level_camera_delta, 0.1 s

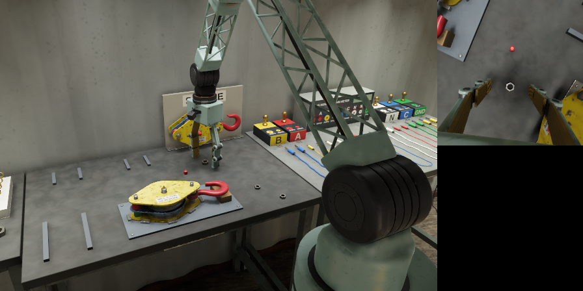R -46 667 1251, 0 100 0, -69 0 73, 107. Camera 694, 0 44 90, 100 -1 0

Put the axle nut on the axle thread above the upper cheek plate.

R500500500500500500460
